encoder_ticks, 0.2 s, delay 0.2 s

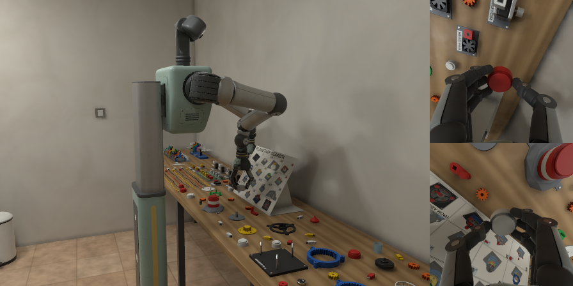R joints 80 -5 -114 92 -67 -10 48, 372 84 106, -1 0 -100, -77 64 1, 44, tips 0 -28 144, 23 24 146, 0 34 147, -23 25 146. L joints 89 45 -123 73 -57 9 -49, 576 403 120, 0 -1 -100, 98 19 0, 42, tips 0 28 145, 23 -23 145, 0 -32 147, -23 -23 145. Torso joints 844. Base. Camera -373 -1519 602, 35 92 -15, 94 -35 -1
2963,1988,751,3098,1285,1931,2589,44,0,-28,144,23,24,146,0,34,147,-23,25,146,3060,2562,651,2874,1398,2148,1491,42,0,28,145,23,-23,145,0,-32,147,-23,-23,145,844,0,0,2048

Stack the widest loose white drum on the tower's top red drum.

3000,2014,765,3108,1276,1966,2571,29,0,-20,142,23,22,146,0,23,145,-23,20,145,3059,2563,651,2874,1399,2148,1491,27,0,17,142,23,-22,145,0,-17,144,-23,-22,145,844,0,0,2048
